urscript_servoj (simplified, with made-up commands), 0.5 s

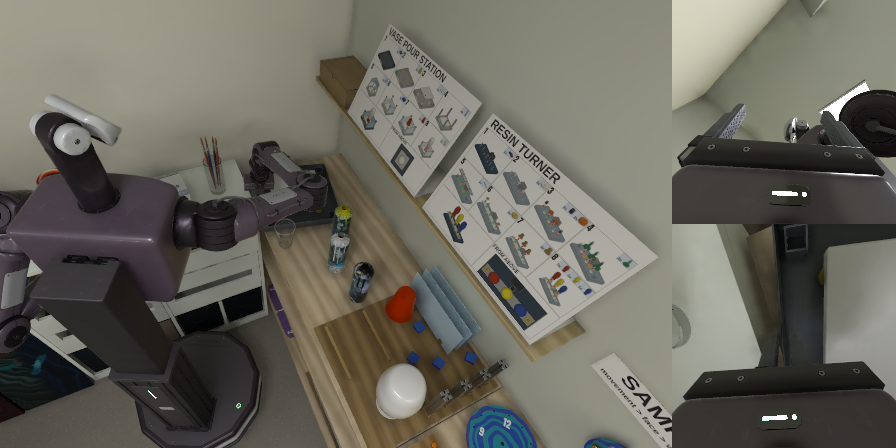R joints 69 49 -85 86 -62 -13 -72, 558 -223 55, 23 15 -96, 25 -96 -9, 15. L joints -43 13 -13 136 8 89 98, 231 184 429, 0 0 100, -95 32 0, 110. Torso joints 823. Base. Camera -473 -446 1174, 63 -7 -78, 1 -100 9
right: servoj([1.2103, 0.8499, -1.4904, 1.5092, -1.0752, -0.2277, -1.2535])
right: rq_move(221)
left: servoj([-0.7555, 0.2217, -0.2249, 2.3688, 0.1344, 1.5586, 1.7181])
left: rq_move(0)
set_torso([0.823])
set_base([0.000, 0.000, 0.0000])

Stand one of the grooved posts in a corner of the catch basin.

right: servoj([1.3592, 1.0730, -1.3999, 1.5951, -1.2168, -0.0216, -1.5343])
right: rq_move(149)
left: servoj([-0.7552, 0.2193, -0.2232, 2.3681, 0.1343, 1.5580, 1.7210])
set_base([0.000, 0.000, -0.0001])
